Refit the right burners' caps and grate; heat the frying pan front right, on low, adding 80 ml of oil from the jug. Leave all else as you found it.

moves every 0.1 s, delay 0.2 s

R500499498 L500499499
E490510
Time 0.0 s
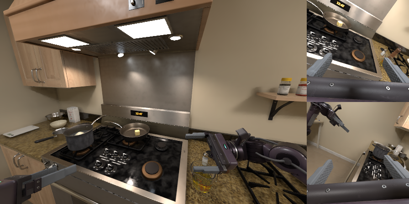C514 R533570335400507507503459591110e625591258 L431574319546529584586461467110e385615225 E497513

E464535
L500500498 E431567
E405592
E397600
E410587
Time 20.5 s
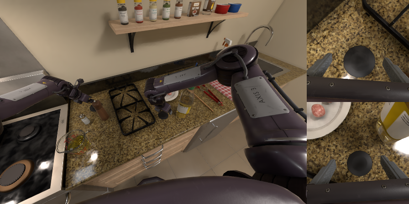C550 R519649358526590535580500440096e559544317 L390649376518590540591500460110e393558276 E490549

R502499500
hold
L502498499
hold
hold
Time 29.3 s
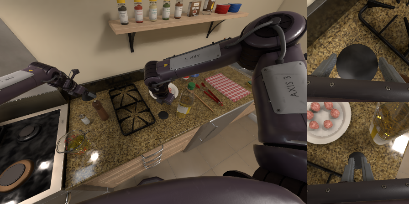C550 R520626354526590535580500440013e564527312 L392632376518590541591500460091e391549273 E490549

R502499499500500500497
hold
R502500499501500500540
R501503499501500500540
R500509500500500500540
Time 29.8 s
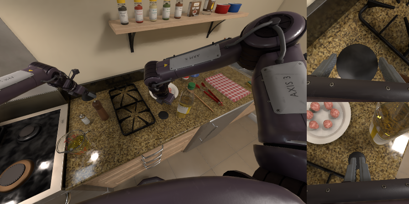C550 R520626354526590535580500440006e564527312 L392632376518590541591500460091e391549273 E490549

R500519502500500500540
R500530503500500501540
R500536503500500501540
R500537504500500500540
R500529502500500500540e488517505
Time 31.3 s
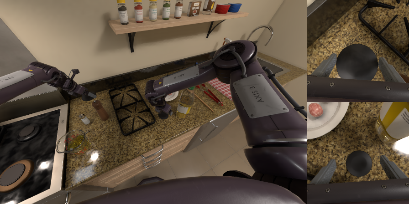C550 R519651357526590535580500440096e557541317 L392632376518590541591500460091e391549273 E490549

R502516499
R501510499
R501507498e499511501
Re500509501
hold
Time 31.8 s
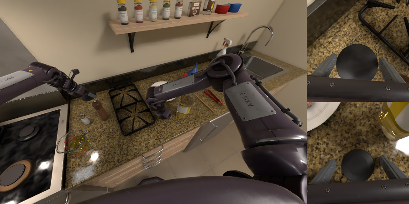C550 R520662357526590535580500440096e557551318 L392632376518590541591500460091e391549273 E490549

hold
hold
R501501499500500500497
hold
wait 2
R502501498500500500497
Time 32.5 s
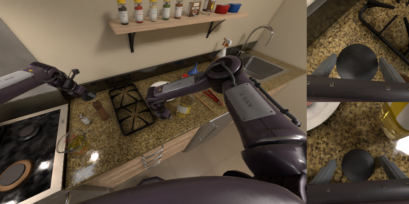C550 R520662357527590535580500440094e557552318 L392632376518590541591500460091e391549274 E490549

hold
R502501499500500500497
hold
R501501499500500500497
hold
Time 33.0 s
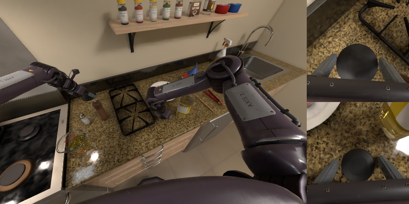C550 R520662357527590535580500440087e557552318 L392632376518590541591500459091e391549274 E490549

R502501499500500501497
hold
R502501499500500500497
hold
R501501499500500500497
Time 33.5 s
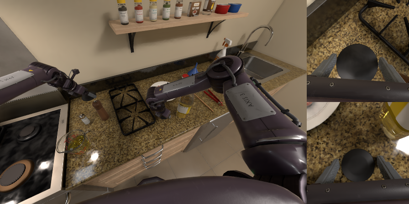C550 R520662357526590535580500440079e558552318 L392632376518590541591500460091e391549274 E490549

hold
R502501499500500500497
hold
R502501499500500500497
hold
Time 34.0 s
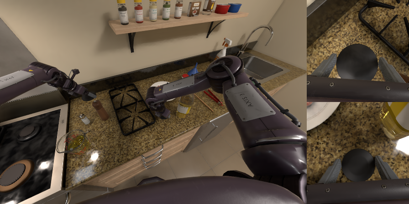C550 R520662357527590535580500440073e557552318 L392632376518590541591500460091e391549274 E490549

hold
R502501499500500500497
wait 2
R502496499 L502494498
R502490499 L502490498
R501479499 L501483498
R501470498 L501476498
R501459497 L502467498
R503451495 L502462497
R504446494e509469493 L502460498
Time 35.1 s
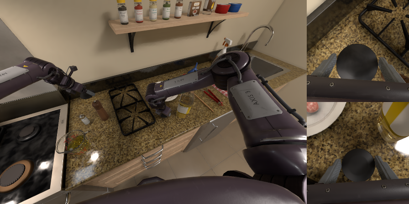C550 R520654357527590535580500440073e559548317 L392626376518590541591500460091e391546272 E490549

R504446493e505458488 L502460498
R504447493e499451483 L501459498
R504447493e498450479 L501459498
R504446492e499454476 L502459498
R505446492e501460475 L502460498
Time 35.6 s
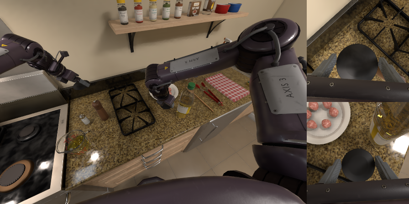C550 R521626354526590535580500440073e564527312 L392605376518590541591500460091e392536271 E490549

R505447492e504468476 L504460497
R505447493e502469473 L507460496
R505447493e498467468 L513463493500501500500
R505446492e497470467 L519467488500502500500
R504446491e499478472 L527476483500503500500
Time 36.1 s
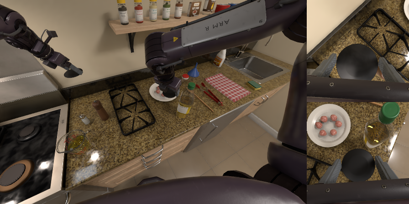C550 R523597351526590535580500440073e567505297 L393583375518590541591500460091e397527271 E490549

R504447492e499482476 L532484481500503500500
R504447493e494480471 L534491480500503500500
R505447493e491482470 L536496480500504500500
R505447493500499500500e491486474 L536499479500504500500
R505449493500497500500e492489478 L536498479500503500500
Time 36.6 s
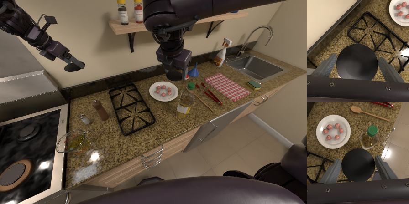C550 R525568347526590535580500440073e567491280 L407572368520590540589500455091e394521264 E490549

R506455494500492500500e497492481 L537498479499503500500
R507463496500487500500e504495483 L537499480499504500500
R508477499500484500500 L537499480500504500500
R507491500500483500500 L537499480500504500500
R506498501500482500500 L536499480500504500500
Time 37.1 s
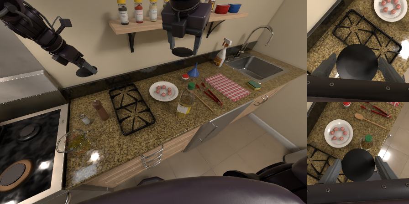C550 R527542345522590538587500450073e567485266 L426572357522590538586500449091e390521259 E490549

R505499501500482500500 L536499480500504500500
R505499500500482500500 L536499479500503500500
R505499500500482500500e523508503 L535501479499503500500
R505500500500482500500e523510506 L535504479499503499500
R504502501500482500500e521511506 L535507480500503499500
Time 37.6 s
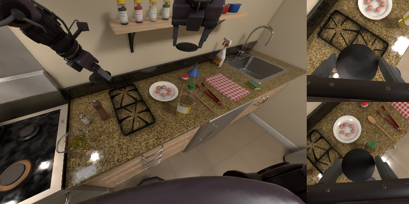C550 R529540346508590543598500482073e578487263 L445572347524590536583500444091e389520258 E490549

R502508505500482501500e521514511 L533511481500503500500e505499506
R500516510500482501500e520518520 L531515481500503500500e506499507
R497530517500486500500e516523532 L530519482
R493540523500490500500e509523536 L528522484500501500500
R491544525500495500500e501519533 L524525486500501500500
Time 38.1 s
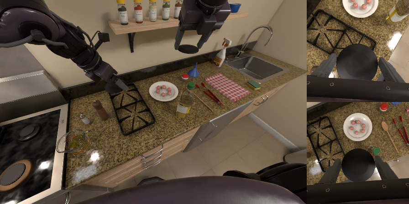C549 R530544349493590543599500517073e590494269 L463578337527590535579500439091e391520261 E490549

R490544525e497520533 L522527486
R489543523e493519532 L520529485
R489543523501500500500e489516528 L520530485
R490543524e486516527 L520530486
R490542524e487522530 L519528488
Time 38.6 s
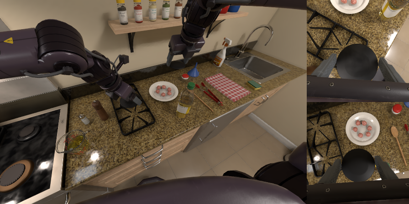C550 R526568362489590541597500526073e591506286 L477593329527590534579500438091e395522267 E490549

R491540523 L516524490
R492536520 L512519491
R494525513 L508513493
R495513507 L505507494
R497504502
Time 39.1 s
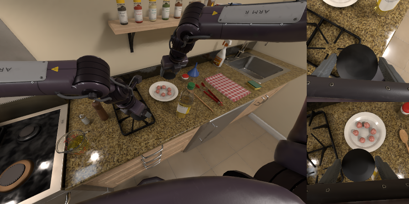C550 R520591376489590542597500526073e585516299 L487608324527590534579500438091e400527275 E490549

hold
hold
hold
hold
L500499499
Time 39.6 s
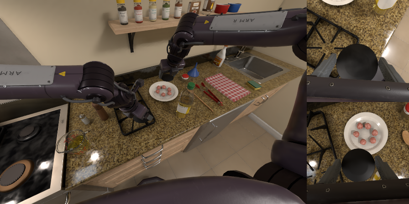C550 R519595378489590542597500526073e583517301 L488610323527590534579500438091e401528277 E490549

R499498498 L499500499
R498498497 L498500499
hold
hold
hold
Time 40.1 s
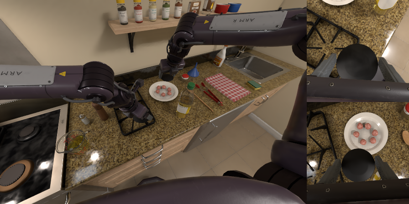C550 R519595378489590542597500526073e583517301 L488610323527590534579500438091e401528277 E490549

hold
B499506504
B496517512
B493529520
B491539528
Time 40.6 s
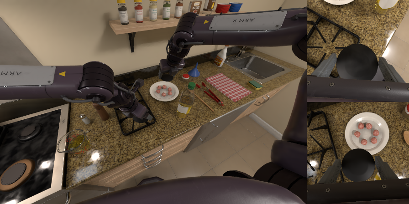C550 R518595378488590542597500526073e582517301 L487610323527590534579500438091e400528277 E490549

B488548534
B486554538
B486557540
B486557540
B486554538
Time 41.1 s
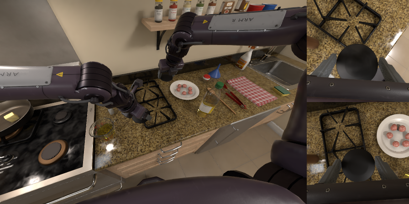C550 R518595378489590542597500526073e587517301 L487610323527590534579500438091e405528278 E490549

B487550535
B489543531
B492535525
B495524518
B497512509
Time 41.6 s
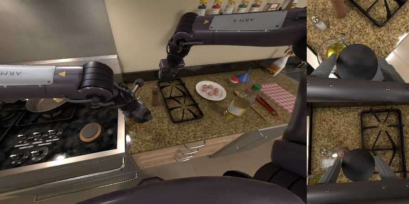C550 R519595378489590542597499526073e587517302 L488610324527590534579500438091e405528279 E490549

B499506504
B501511507
B502522514
B502534522
B502545529
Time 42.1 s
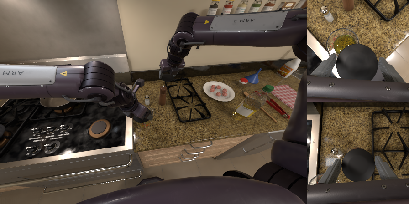C550 R518595378488590542597501526073e582517301 L487610323526590534579501438091e400528277 E490549

B503553534
B503556537
B503557538
B502557537
B502554535
